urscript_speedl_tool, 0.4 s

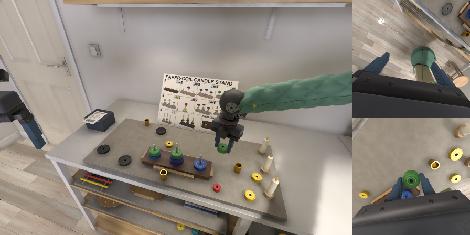R 193 475 501, 0 100 0, 75 0 -66, 43. L -377 259 284, 0 100 0, 100 0 4, 110. Camera 585, 0 55 83, 100 0 0

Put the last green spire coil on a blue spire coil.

speedl(in_tool([-0.189, -0.088, -0.072, 0.00, 0.02, -0.24]), a=5) # right
rq_move(179) # right
speedl(in_tool([0.000, -0.002, 0.000, 0.00, 0.00, 0.00]), a=5) # left
rq_move(0) # left
